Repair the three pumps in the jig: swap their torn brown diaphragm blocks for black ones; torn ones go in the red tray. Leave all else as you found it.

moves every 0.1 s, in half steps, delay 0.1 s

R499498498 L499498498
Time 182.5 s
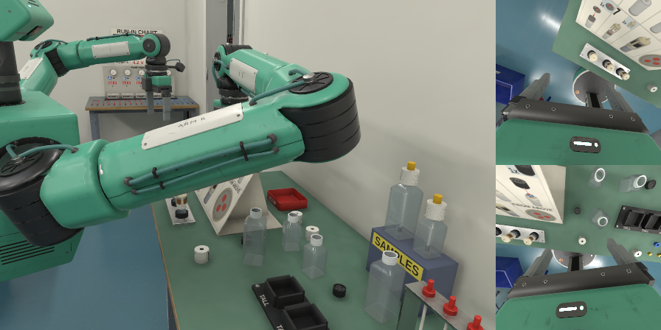C518 R492564459500600501560500420110e521522372 L429559548500600500560500420110e339518567

R509494500
R522488505502500499500
R544480512503500496500
R567470519
R580464523503500496500
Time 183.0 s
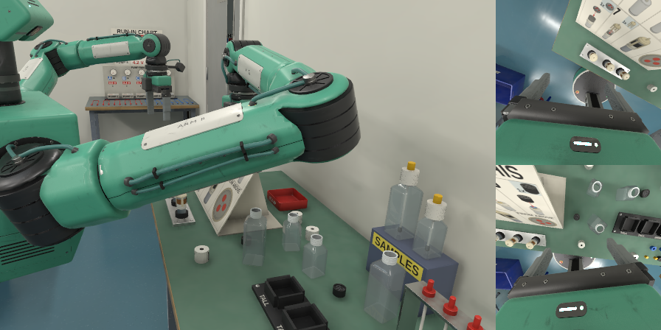C518 R499561462501600502560500420110e521522372 L429559548500600500560500420110e339518567

R584462526503500496500e496490515
R584460526504498494500
R583458524504498494500
R585460523504500494500
R586462525504500494500
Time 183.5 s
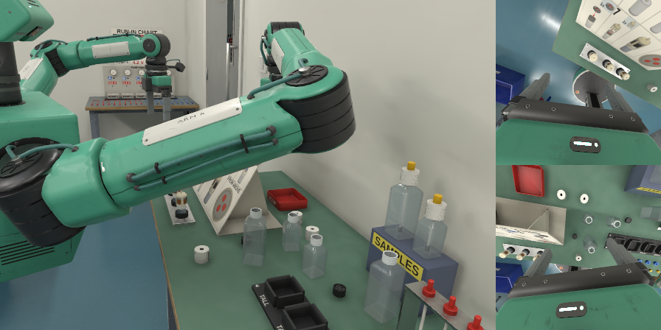C518 R523550469505600504561501421110e520520376 L429559548500600500560500420110e339519567

R584462526
R581460525504500494500
R568468520e490482538
R548476512503500496500e492488530
R526484507e494496521
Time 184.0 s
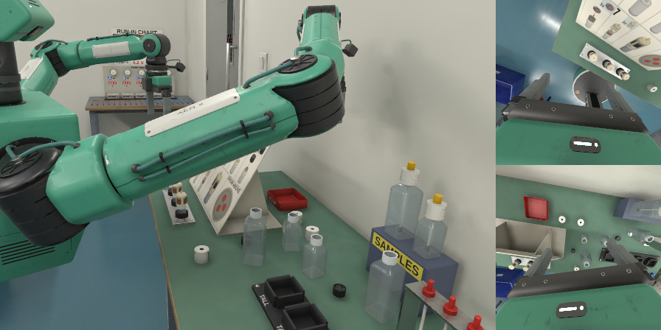C518 R544541476508599506561500421110e519517386 L430559548500600500560500420110e339518567

R510494502501500497500
hold
hold
hold
hold
hold
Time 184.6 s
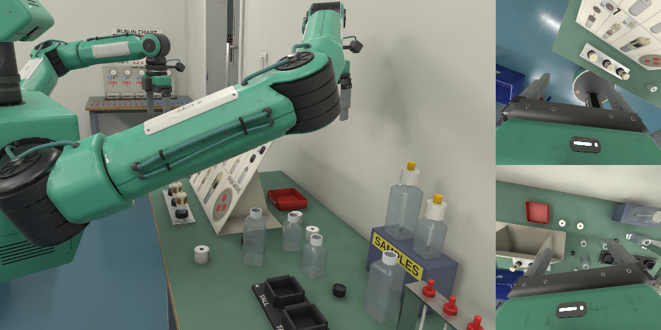C518 R546540477509599507561500421110e518516388 L429559548500600500560500420110e339519567

R498498496
R497496495
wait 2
R496500500500500500460 L499500498500500500460
R479506503500502500460 L501508497502506495460
R458514509500502500460 L501516497501512488460
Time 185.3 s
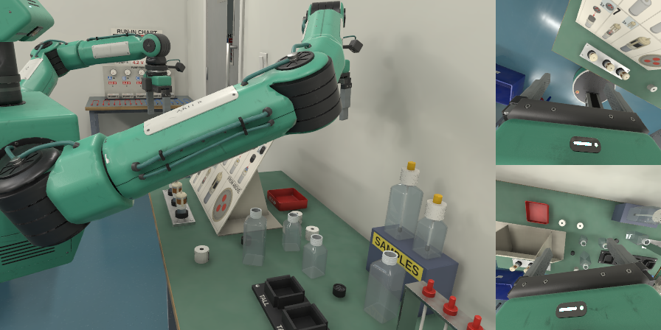C518 R546540477509599507561500421102e518516388 L430559548500600500560500420098e339519567

R430524521499504503464 L500528496500518482466
R408532527499508503500 L502540495502522477500
R401536530499508503500 L503544496503524474500
R400536528499508503500 L505542496503526474500
R400536528499508503500 L504542494503526474500
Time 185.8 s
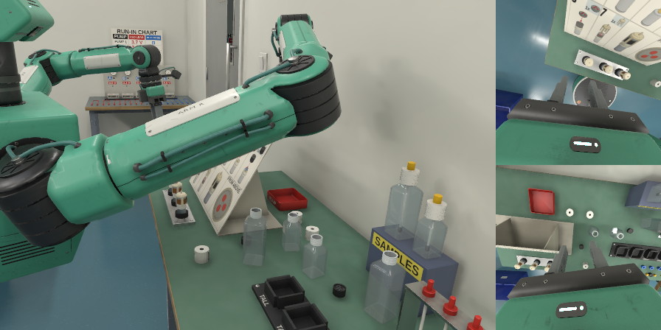C518 R526548483508600506557500418044e518518390 L430568548517599500545492411042e331527569

R401538530499506503500e493500537 L504542494503526474500
R403538534499506503500e491500545 L504542494503526474500
R405536537499508503500e488502553 L504542494503526474500
R406538541500508504500e484504559 L503542492502526472500
R408538545500508504500 L503540492502526472500
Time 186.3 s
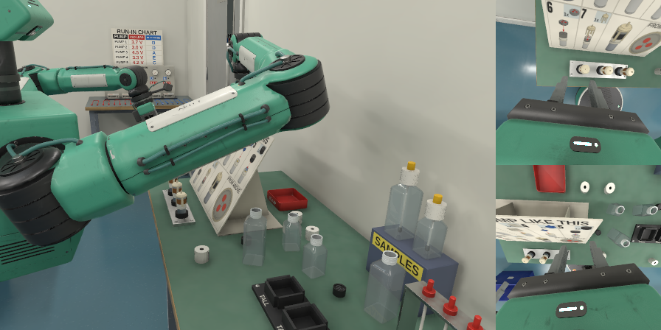C518 R499559493507600504550500414044e516518400 L432580547540591495518487402042e319540568

R411536550499508503500 L503540492503526474500
R414536553499506503500 L503540492501526475500
R417538558499506503500 L503542492501526475500
R419538562499508503500 L503540492503526474500
R421538565501508502500 L502540490503526474500
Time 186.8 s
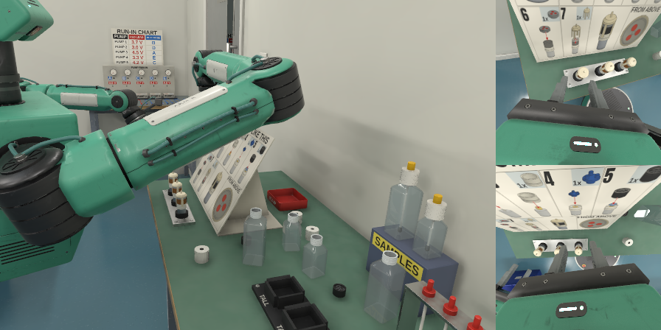C518 R474570507504600502544500410044e508520420 L433593545559579484489488401042e308550564

R425538565501508502500e449514578 L502540490503526474500
R429538568501508502500 L502540490503526474500
R427540569501506502500 L502538490503526474500
R430544567499506503500 L501532493503520479500
R433550564500508504500 L504526494503516483500
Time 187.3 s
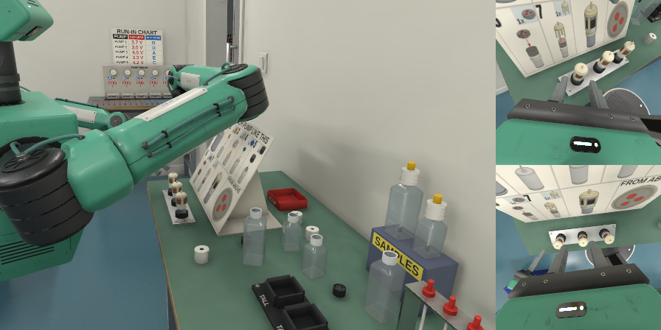C518 R453581527502600501537500407044e494525442 L434604543571563469463496407042e303554562

R445556551501508502500 L504518494502510490500
R460560537501506502500 L504512494
R477552518
R495540503
R501524497
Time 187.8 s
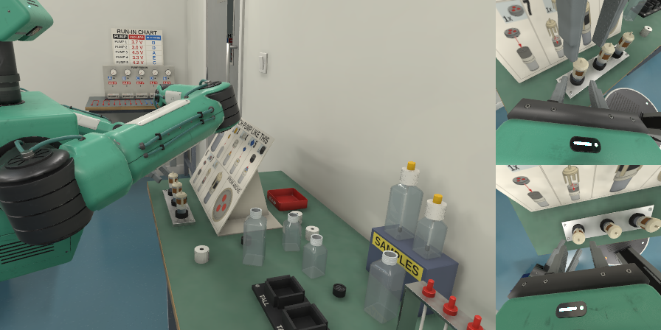C518 R440596540500600499532499405044e481535456 L435610543574557464456500410042e304555562

R501512497
R498504496
hold
hold
hold
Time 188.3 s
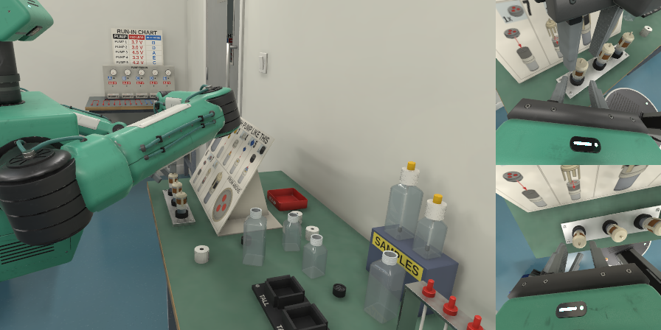C518 R440600540500600500532500405044e482537456 L435609542573557464456500410042e304555562

hold
hold
hold
L500496496
L499496494
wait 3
R503510496
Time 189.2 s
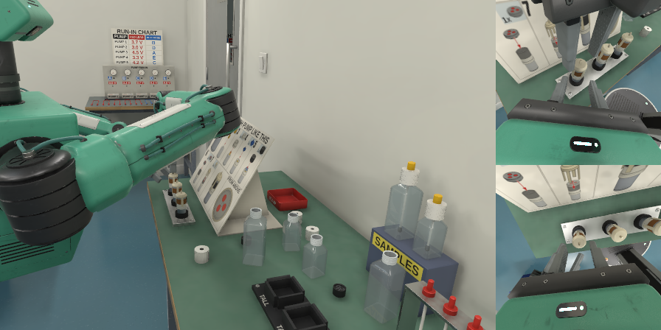C518 R440600540500600500532500405044e482537456 L435609542573557464456500410042e304555562

R505524496
R505530496
R501528497
R501518497
R500508496
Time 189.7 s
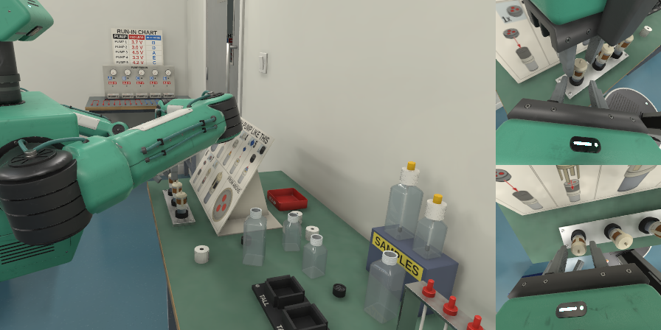C518 R441607539500600500532500405044e482540456 L435610542573558464456500410042e304555562

R500506496
hold
R498504496499500498500
R498504496499500498460
R500504496499500498460
R500504496499500498460
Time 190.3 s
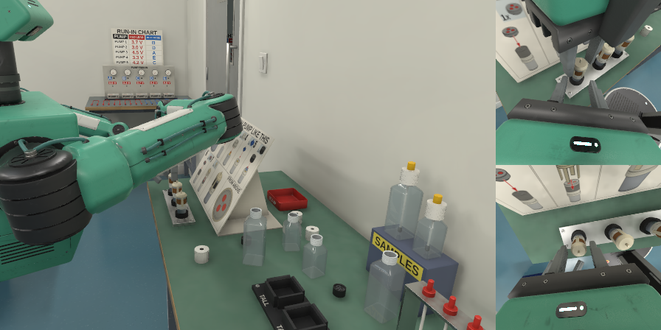C518 R441607539500600501532501405041e483541456 L435610542573558464456500410042e304555562

hold
R501500497498500501500 L506504495
L519514489
L528520484e539494521
Re496500502 L530520483e544490521
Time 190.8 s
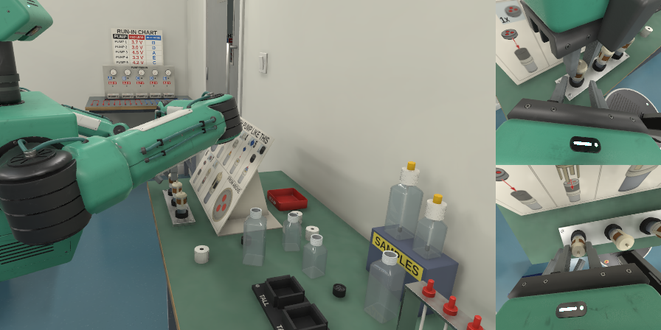C518 R441607539500600500532500405030e483541456 L437611541573557464456500410042e306555564

L524516486500500500500
L514508491
L505502496
hold
hold
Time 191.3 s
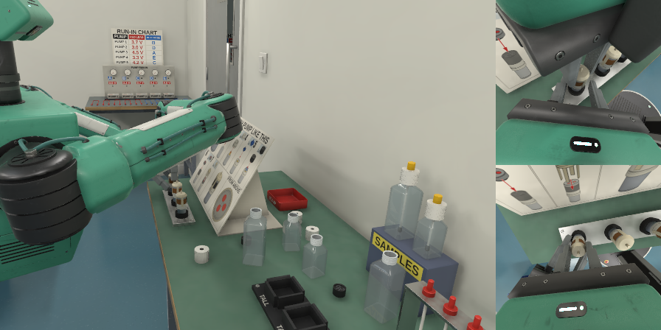C518 R441607539500600500532500405030e482541456 L442615539573557464455500410042e313554567

L501498497500500500460
L501498497500500500460
L500498496500500500467
hold
hold
hold
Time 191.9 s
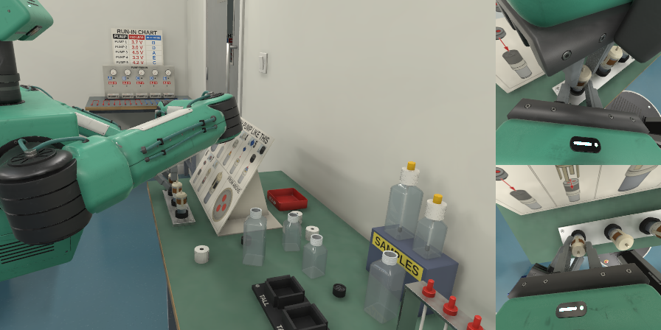C518 R441607539500600500532500405030e483541456 L442615539574557464456500410028e313554567

R499498498 L499496494
R499496498 L499494494
R499490498
R500484500
R500478500
R501474497 L499500494
R501470497
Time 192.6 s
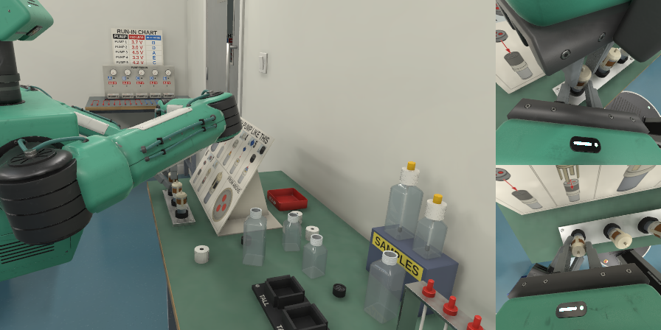C518 R441606539500600499532499405030e482540456 L442613539574557464456500410028e313554567

R500470500
R500472500
hold
hold
hold
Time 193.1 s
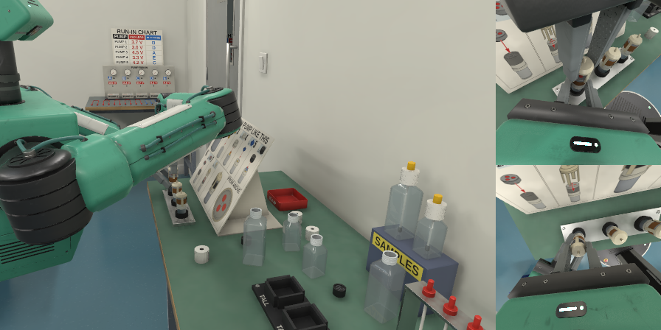C518 R441601540500600500532500405030e482537456 L442614539574557464456500410028e313554567

hold
hold
R500500496
hold
R500500496
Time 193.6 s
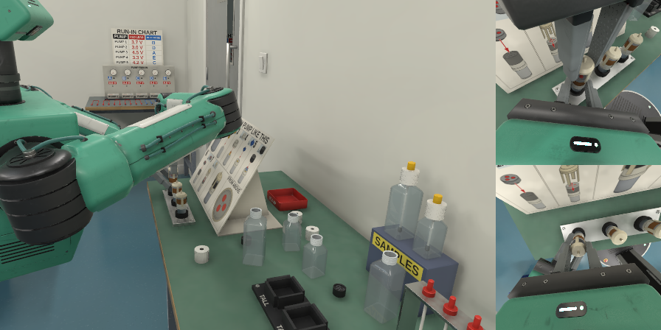C518 R441602539500600500532500405030e482538456 L442614539574557464456500410028e313554567

hold
hold
hold
R498472496 L500500496
R500446491 L500502496500500500519
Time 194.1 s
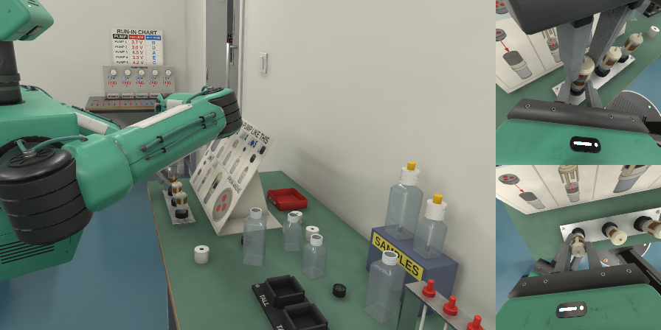C518 R441602539500600500532500405030e482538456 L442614539574557464456500410028e313554567

R510440466
R522448436 L500500496
R530462410
R533478395e567472427
R533488390
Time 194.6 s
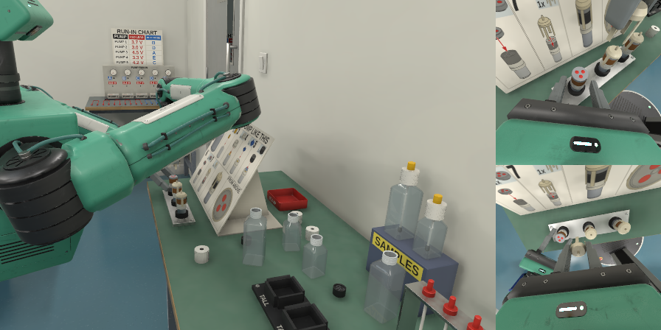C518 R446589524500600501532500405030e492529446 L442615539574557464456500410047e314554567

R533494390 L497496499
R534502392 L494488501
R534508392 L491480500501502502500
R533520393 L491478500505502511500
R532534400e545510418 L493478499512502521500
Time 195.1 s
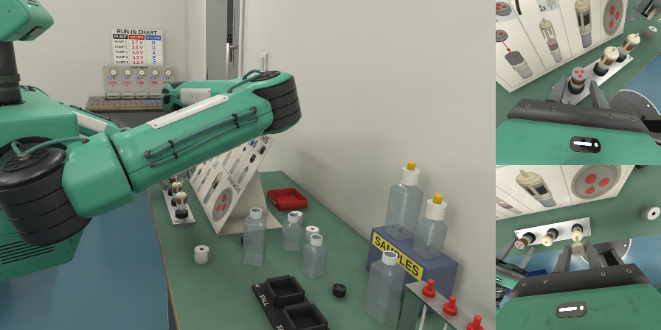C518 R456589495500600501532501405030e509526422 L441612539572559464455500411047e312554566

R529558413 L497476499516504528500
R522576427 L499474498518504532497
R515588453 L500474500518502533500e550460516
R507588474 L501474497518502533500e561452515
R501572488 L503474496518504533500
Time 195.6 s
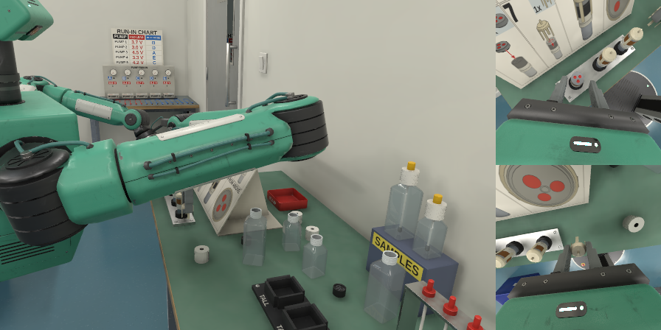C518 R462608476500600500532500405030e519533406 L440606540552581473453501412044e319546569

R499552494 L503474496519504535500
R501530497 L503472496518504533500
R499514498502500499500 L504472494518504533500
R499504498 L504470494520504532500
L505472496520504532500e581442492
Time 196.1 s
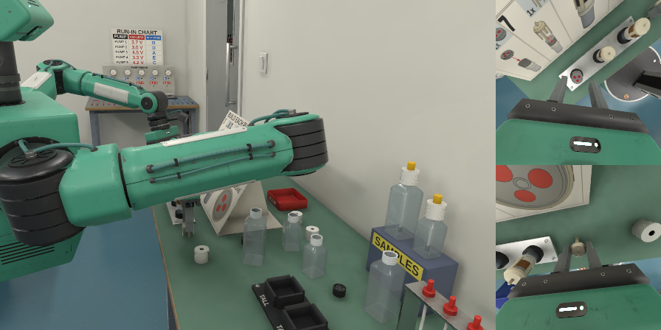C518 R462619476500600500532500405030e520541407 L441599539522597488450501414044e338533571

L505482496517502530500e579448488
L505494496515502526500
L503514496508502516500
L501530497
L497526499
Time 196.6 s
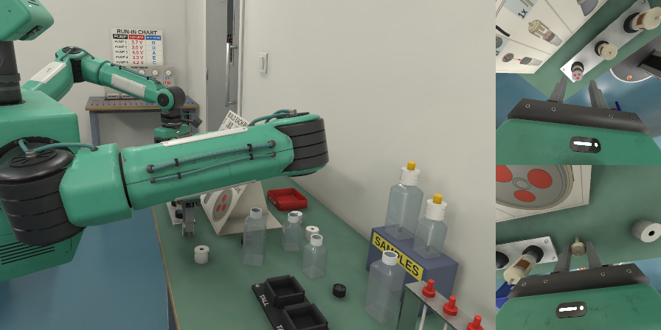C518 R462619476500600500532500405030e520541407 L442598538500600500448500415044e356522569

L499512498
hold
hold
L499498498
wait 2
R498502496500500500514 L499512498
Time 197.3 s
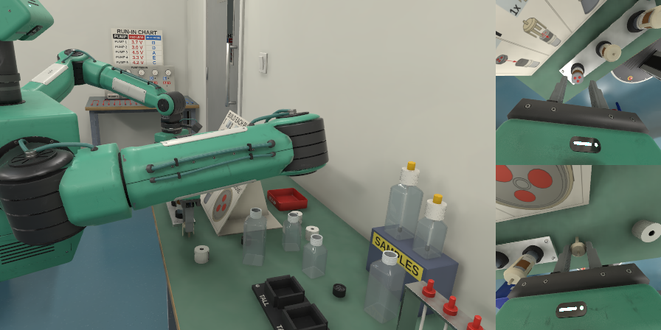C518 R462619476500600500532500405030e520541407 L442601539500600500448500415044e357524570

L497526499
R499500498 L498530501
L498528501
L497518499e511504499
R499492498 L499506498502500499480
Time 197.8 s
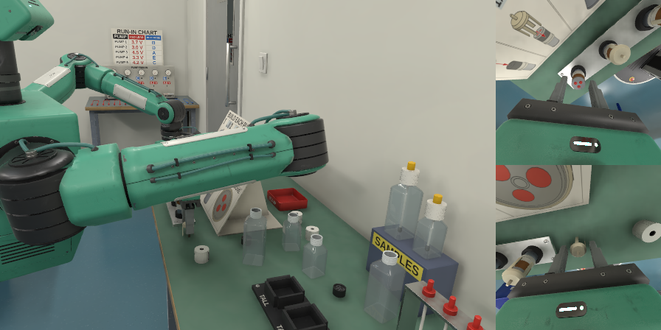C518 R462619476500600500532500405044e520541407 L442608539500600499448499415044e358527571

R501470497 L501500497
R501450497500498500500
R506448495502488499500
R516456492504476498500
R529468490504468498500e505482469
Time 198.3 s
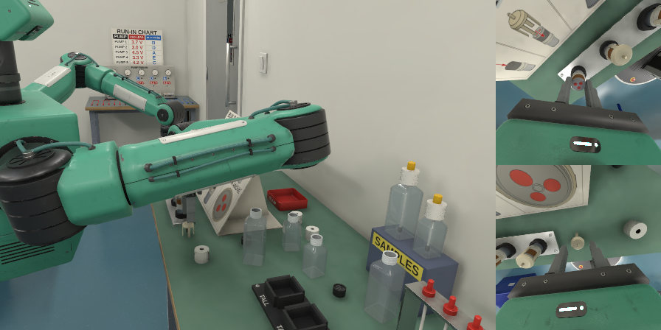C518 R463610475501600501538501407044e520537405 L442608539500600500448500415027e358526571

R537474489503466496494
R542480486503468496500
R547484486504466498500
R547490486504466498500
R546492484503466496500
